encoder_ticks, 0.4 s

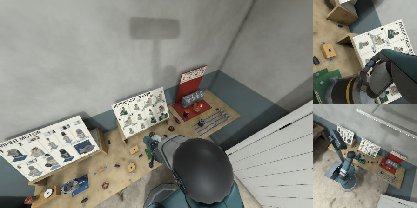R joints -89 37 129 -31 -26, 66 497 218, 27 19 -94, -35 93 9, 0, tips 18 36 106, 19 56 108, 7 43 70. Torso joints 834. Base. Head 62 50. Camera -24 242 961, 30 57 -77, 88 -47 0
1031,2471,3515,1690,1748,0,18,36,106,19,56,108,7,43,70,834,0,0,2048,2753,2616

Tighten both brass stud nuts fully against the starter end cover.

1031,2481,3512,1685,1761,0,18,40,104,20,50,105,7,43,70,834,0,0,2048,2753,2616
